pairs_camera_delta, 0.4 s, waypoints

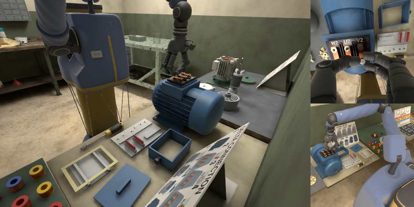R 103 -146 761, -3 86 51, -79 29 -53, 5, tips 0 -15 158, 15 9 159, -15 15 161. Camera 534, 2 -86 -51

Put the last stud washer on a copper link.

position x=+1 y=+4 z=+2 rotation rx=+0.1 ry=+0.4 rz=+0.2 grip=-5 thumb thumb_x=+0 thumb_y=+2 thumb_z=-1 index index_x=+0 index_y=+0 index_z=+0 middle middle_x=+0 middle_y=-5 middle_z=-2
